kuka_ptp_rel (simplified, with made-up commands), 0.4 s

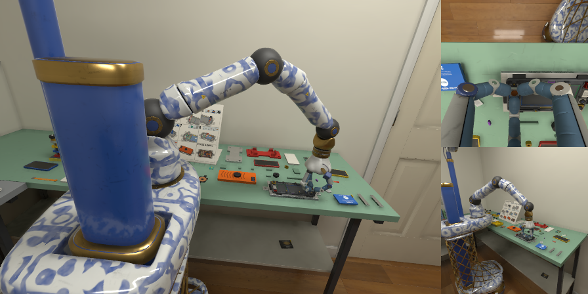R joints 72 58 1 74 -2 48 -130, 246 -538 33, 0 0 -100, 50 87 0, 13, tips 0 -15 132, 13 6 133, -13 7 132. Torso joints 589. Base. Camera -492 -219 504, 92 6 -40, 8 -100 5

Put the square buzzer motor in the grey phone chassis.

PTP_REL {A1 -0.60, A2 1.73, A3 -0.53, A4 -1.52, A5 0.86, A6 0.27, A7 2.72}
GRIP(0.0)
SET_index({index_x -0.7, index_y 1.2, index_z 0.0})
